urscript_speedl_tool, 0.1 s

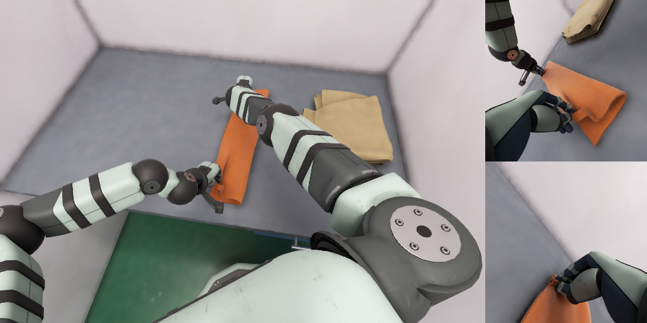R 1 664 685, 6 93 35, 12 -36 93, 0, tips 11 31 103, 18 40 105, 4 42 105, -11 38 102. L -85 637 286, 0 100 1, -34 1 -94, 0, tips 13 -48 101, 20 -52 105, 4 -31 99, -10 -40 102. Base. Head -26 60. Camera 1509, 0 87 49, 100 0 0

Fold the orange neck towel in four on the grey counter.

speedl(in_tool([0.000, 0.000, 0.000, 0.00, 0.00, 0.00]), a=5) # right
rq_move(255) # right
set_thumb([0.000, 0.000, 0.000]) # right
set_index([0.000, 0.000, 0.000]) # right
set_middle([0.000, 0.000, 0.000]) # right
set_ring([0.000, 0.000, 0.000]) # right
speedl(in_tool([0.034, -0.020, -0.055, 0.00, 0.00, 0.00]), a=5) # left
rq_move(255) # left
set_thumb([0.000, 0.000, 0.000]) # left
set_index([0.000, 0.000, 0.000]) # left
set_middle([0.000, 0.000, 0.000]) # left
set_ring([0.000, 0.000, 0.000]) # left
set_base([0.000, 0.000, 0.00])
set_head([0.00, 0.00])
